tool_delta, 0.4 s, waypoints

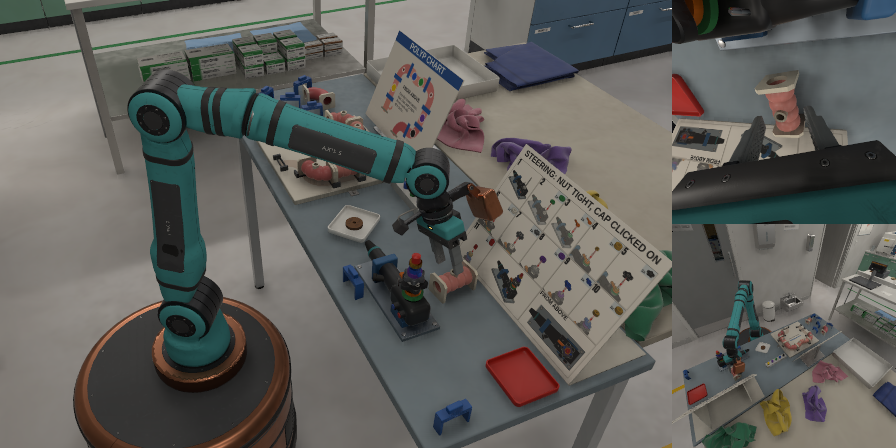R 241 923 999, 27 95 -14, -47 26 84, 53. Base. Camera 1848, 0 63 78, 100 0 0

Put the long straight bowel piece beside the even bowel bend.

R500500544
